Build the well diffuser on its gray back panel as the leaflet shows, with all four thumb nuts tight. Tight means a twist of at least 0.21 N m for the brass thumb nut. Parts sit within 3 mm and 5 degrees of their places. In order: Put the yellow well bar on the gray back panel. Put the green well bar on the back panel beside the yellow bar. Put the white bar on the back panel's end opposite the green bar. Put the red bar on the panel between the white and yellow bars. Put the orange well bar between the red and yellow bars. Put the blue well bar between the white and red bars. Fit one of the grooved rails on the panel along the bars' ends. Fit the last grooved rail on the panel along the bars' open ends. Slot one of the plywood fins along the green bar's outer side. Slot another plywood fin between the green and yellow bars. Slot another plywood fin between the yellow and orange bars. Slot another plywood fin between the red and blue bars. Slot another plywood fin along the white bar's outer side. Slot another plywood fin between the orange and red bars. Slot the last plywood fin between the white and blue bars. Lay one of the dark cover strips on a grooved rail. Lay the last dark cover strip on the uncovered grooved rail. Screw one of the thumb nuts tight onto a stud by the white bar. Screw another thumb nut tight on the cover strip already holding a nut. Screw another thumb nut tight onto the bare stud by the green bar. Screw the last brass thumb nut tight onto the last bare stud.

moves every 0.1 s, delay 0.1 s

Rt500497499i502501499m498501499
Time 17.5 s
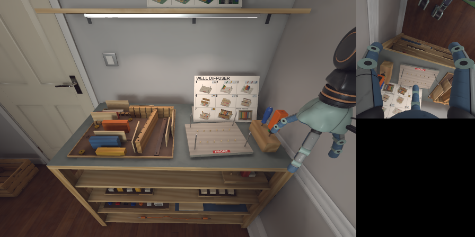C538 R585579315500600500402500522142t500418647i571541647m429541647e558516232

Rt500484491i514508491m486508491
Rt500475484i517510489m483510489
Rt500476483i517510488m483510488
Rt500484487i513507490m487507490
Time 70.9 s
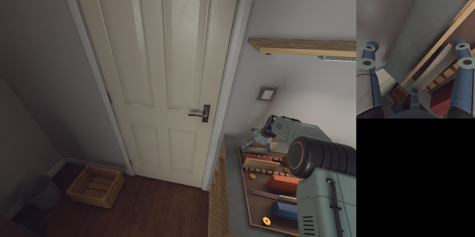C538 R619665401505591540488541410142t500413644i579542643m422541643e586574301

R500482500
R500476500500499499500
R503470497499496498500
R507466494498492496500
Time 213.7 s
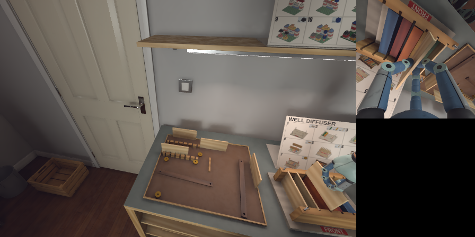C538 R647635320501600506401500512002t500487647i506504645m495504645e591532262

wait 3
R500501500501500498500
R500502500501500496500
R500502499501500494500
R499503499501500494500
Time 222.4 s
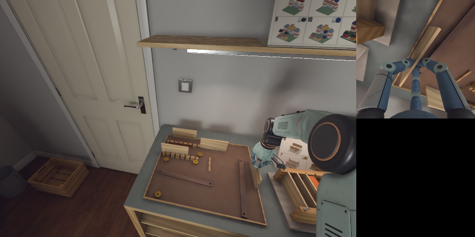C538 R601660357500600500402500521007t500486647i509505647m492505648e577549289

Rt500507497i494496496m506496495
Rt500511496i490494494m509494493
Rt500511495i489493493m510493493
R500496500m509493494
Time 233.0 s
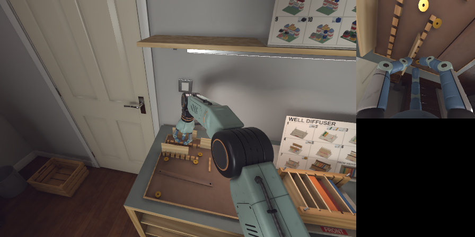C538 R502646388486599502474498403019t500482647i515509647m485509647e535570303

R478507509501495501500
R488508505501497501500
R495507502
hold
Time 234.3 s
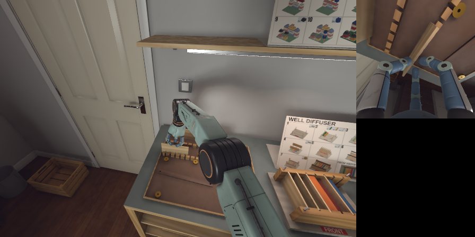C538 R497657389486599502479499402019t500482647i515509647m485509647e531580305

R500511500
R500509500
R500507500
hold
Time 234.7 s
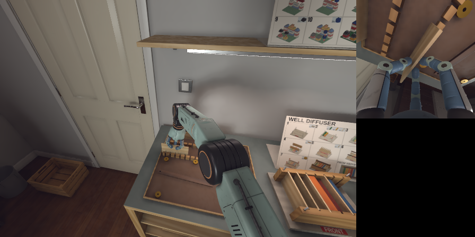C538 R497661389486599502479499402019t500482647i515509647m485509647e531581306

hold
R500500500
hold
Rt500506500i496498500m505497500
hold
Rt500506500i496497500m505497500
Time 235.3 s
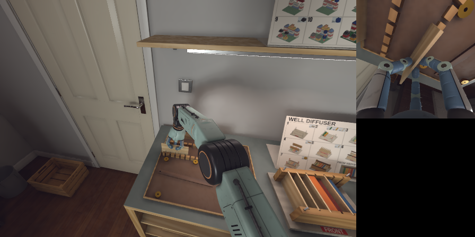C538 R497661389486599502479499402013t500486647i513508647m488507647e531581306

Rt500504500i495497500m505497500
Rt500501499m506496499
Ri500500499m506496499
Rt500504498i498498499m503497498
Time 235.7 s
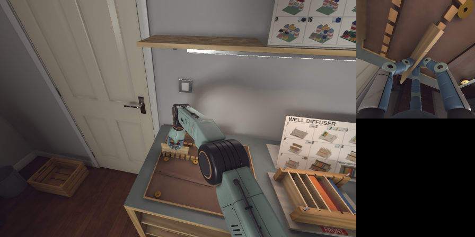C538 R497661389486599502479499402007t500486648i510506647m492506648e530581306

Rt500508497i494496497m506496496
Rt500512496i490494495m509494494
Rt500512495i489493494m511492493
R500499500i491493494m510491493
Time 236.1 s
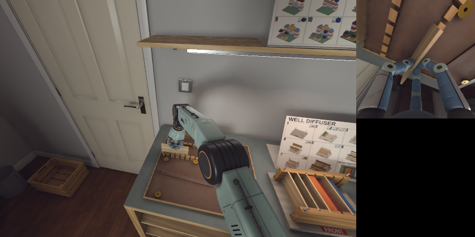C538 R497661389486599502479499402003t500489647i507506646m494506646e530581306

R500495500m509491493
R500491500
R500488500
R500486500
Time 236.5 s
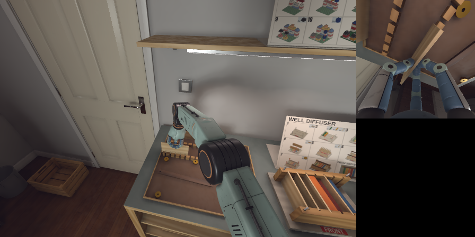C538 R497657389486599503479500402003t500489647i507506646m495506646e531580305

R500479500t500511494m508491494
R503473499
R518474493499504499500
R535480486499508499500
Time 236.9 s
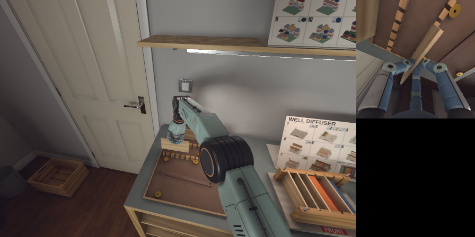C538 R502646387487599503475499403003t500489647i507506646m495506646e533573303

R545486482500510499500
R549489481499511499500
R550490481499511498500
R549492482499511498500m507491494
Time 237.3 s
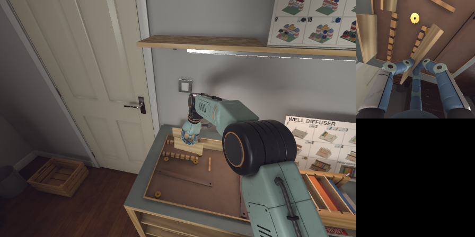C538 R524641379489599504459500409003t500489647i507506646m495506646e543554295

R549492481499511499500
R550492480499511499500
R550492481499511498500m509492494
R550492481499511498500
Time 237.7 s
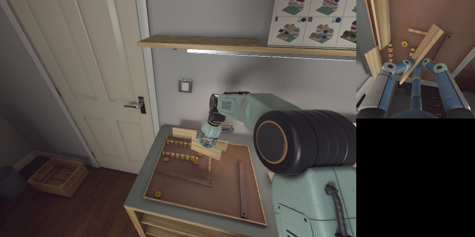C538 R546638370491599505444500417003t500489647i507506646m494506646e553543288

R549493481499511498500
R549493481500512498500
R550492481500512499500
R550492481500511499500
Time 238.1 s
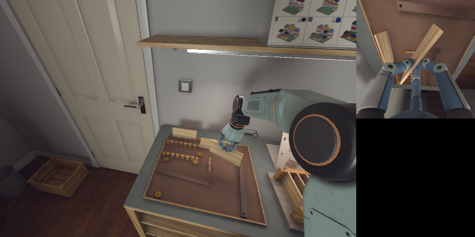C538 R565635363494600507431501427003t500489647i507506646m494506646e562536280

R549493481499511498500
R549493481499511498500
R550492481500511499500
R549492481500511499500
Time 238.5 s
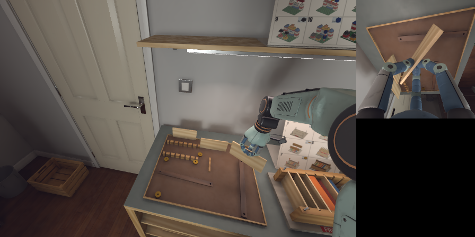C538 R591631354496600508419502442003t500489647i507506646m494506646e569533274

R549493481500511498500
R549493481500512498500
R549492481500512499500
R549492481500511499500
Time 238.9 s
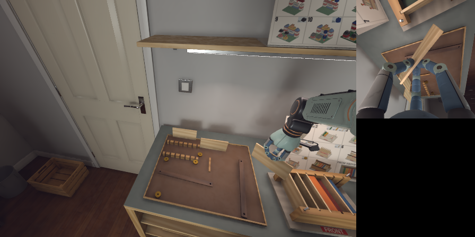C538 R610629346499600509411503455003t500489647i507506646m494506646e576531269

R550493481501511499500
R550493481501511499500
R549493482501511499500
R550492481501512499500
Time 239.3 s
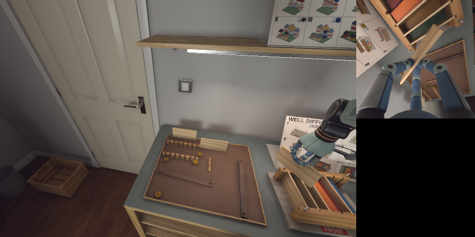C538 R632626338501599510404504471003t500489647i507506646m494506646e584532266

R550492481500512498500
R549493481500511498500
R549493481501511499500
R550493481502511499500
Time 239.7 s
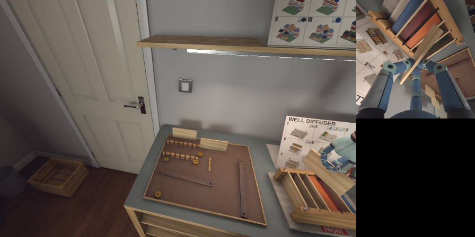C538 R657622329504599511401505491003t500489647i507506646m494506646e593534264

R549495481501511499500
R549497481501511499500
R546501482501511499500
R541506485501510499500
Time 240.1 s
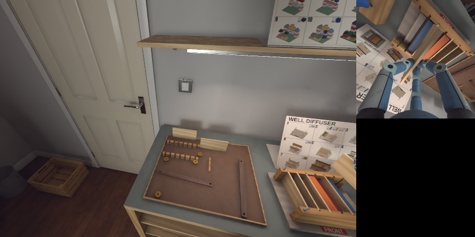C538 R678621321507599512400506507003t500489647i507506646m494506646e604541263

R532513488501507499500
R521517492501505499500
R511515496
R503511499
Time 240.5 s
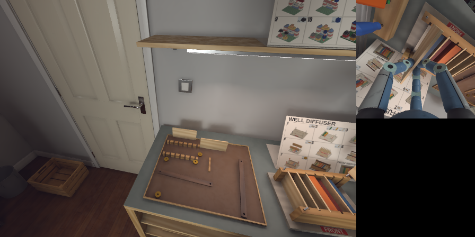C538 R686627318508599512401506514003t500489647i507506646m494506646e611546263

R500507500
hold
hold
hold
hold
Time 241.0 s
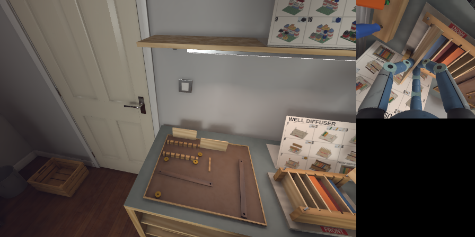C538 R686629318508599512401507513003t500489647i507506646m494506646e611546263

R500505501
R501511502
R502514502501501500500
R501513502
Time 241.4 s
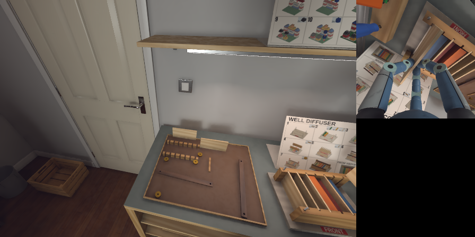C538 R687633319508599513401507514003t500489647i507506646m494506646e612548263

R500510501
R500507500
R500505500
R500504500
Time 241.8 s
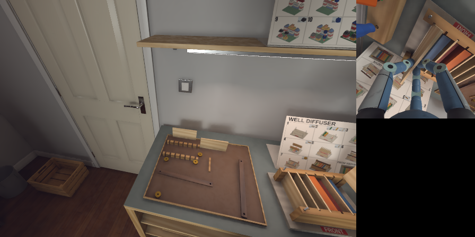C538 R687637319508599513401506514003t500489647i507506646m494506646e612549264

R500504500
R500504500
R500503500
hold
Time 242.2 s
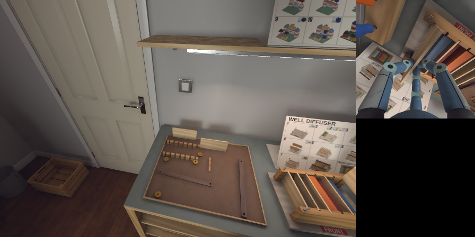C538 R687638319508599513401507514003t500489647i507506646m494506646e613549264

hold
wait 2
R500506500
R500514500
R500522500
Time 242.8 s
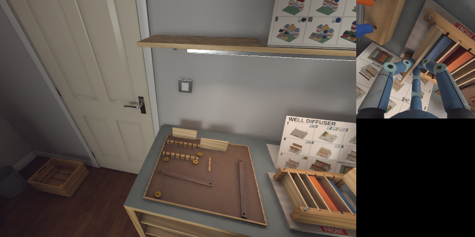C538 R687640319508599513401507514003t500489647i507506646m494506646e613550265

R501526500
R500526500
R500524500
R500518500
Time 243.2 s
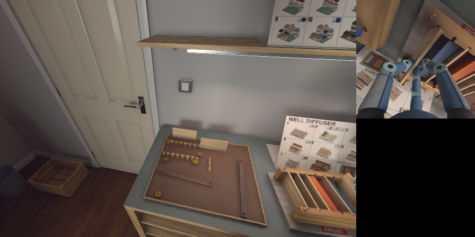C538 R687653319508599513401506514003t500489647i507506646m494506646e616554266

R500512500
R500508500
R500506500
R500503500
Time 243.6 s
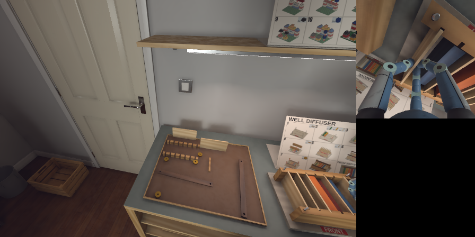C538 R687657319508599513401506514003t500489647i507506646m494506646e617556267

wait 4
Rt500505498i495497497m504495497
Rt500499500i499500500m501500500
Rt500498500i502501500m498501500
Rt500496500i504502500m496502500
Rt500494499i506503500m492503500
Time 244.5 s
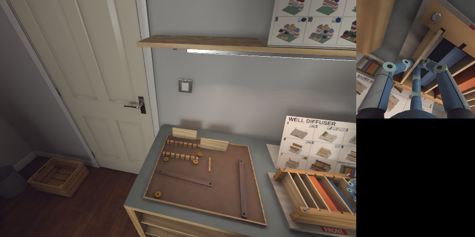C538 R687657319508599513401507514007t500486648i508507646m493507647e617556267

Ri506502500m491503500
Rt500498499m494502500
Ri503500501
R500498500m499500500
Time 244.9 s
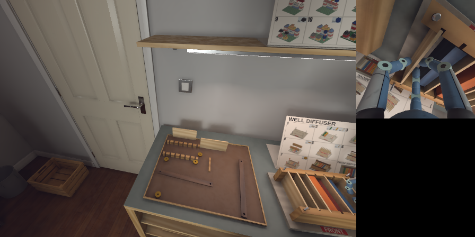C538 R687657319508599513401507514019t500481647i514509646m485510646e617556267

R500494500
R500490500
R500488500m500499500
R500484500
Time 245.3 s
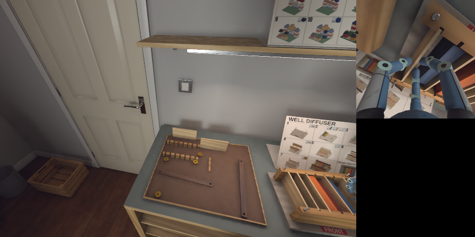C538 R687654319509599513401507514020t500482646i515509647m485509646e616554266

R500477500
R491477505500503501500
R476484515500508502500
R465491523500512502500
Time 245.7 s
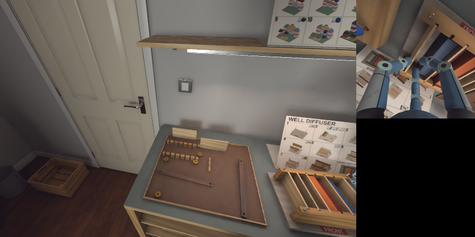C538 R682645322508599513402505520019t500482646i515509647m485509646e611550267

R459495527501515502500
R457498528501516503500
R456499528501516503500
R456500528501516503500
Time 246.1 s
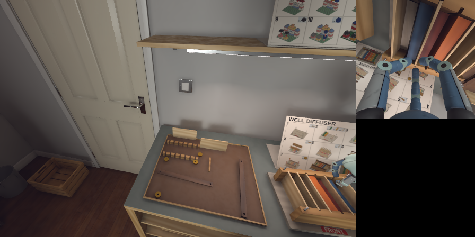C538 R666643332508599512408502540019t500482646i515509647m485509646e601545271

R456500528501516503500
R456501528501516503500
R456500529501516503500
R456500529501516503500
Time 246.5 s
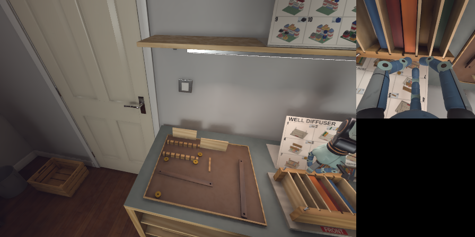C538 R644643346507599511423498564019t500482646i515509647m485509646e592543276

R456501528501516503500
R457501527501515503500
R456500528501516504500
R456500529501516504500
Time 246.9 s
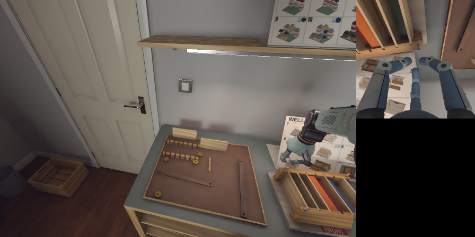C538 R626643357506599511438495578019t500482646i515509647m485509646e584544281

R456500529501516503500
R456501528501516503500
R457501528501516503500
R456500528501516503500
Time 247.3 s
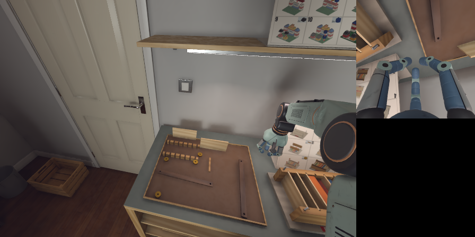C538 R607644369505599510460492591019t500482646i515509647m485509646e577548288

R457500528501515503500
R456500528501515503500
R456501528500516502500
R456501528500516502500
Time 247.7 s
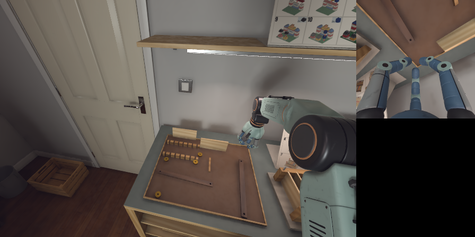C538 R585644383504599510486491599019t500482646i515509647m485509646e568555296

R457502528501516503500
R458503528501516503500
R461504525501514503500
R466505521501512502500
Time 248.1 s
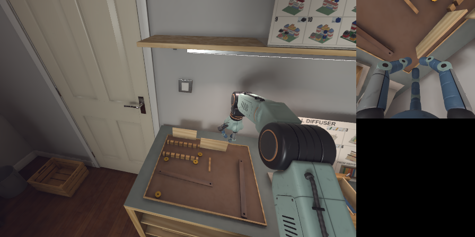C538 R568644394503600509508491599019t500482646i515509647m485509646e560567304

R473506518500510501500
R481507513500507501500
R490508507501503501500
R496506503501501501500
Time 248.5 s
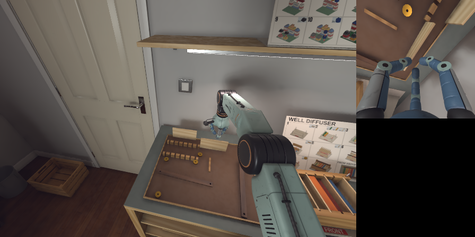C538 R558647400502600509521491597019t500482646i515509647m485509646e556578308

hold
hold
hold
hold
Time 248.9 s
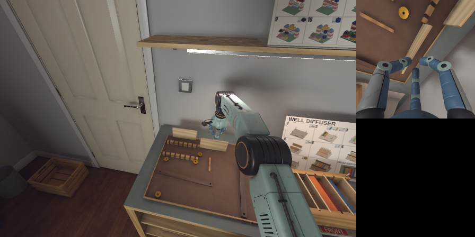C538 R557648401502600509522490597019t500482646i515509647m485509646e556578308

hold
R500507501
R499515501
R499519502500500499500
R499519502
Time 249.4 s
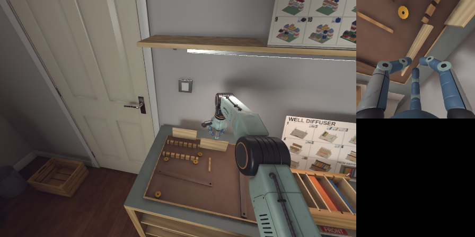C538 R557654401502600509522490597019t500482646i515509647m485509646e556581309

R499517500
R500512500501500500500
R500508500
R500506500
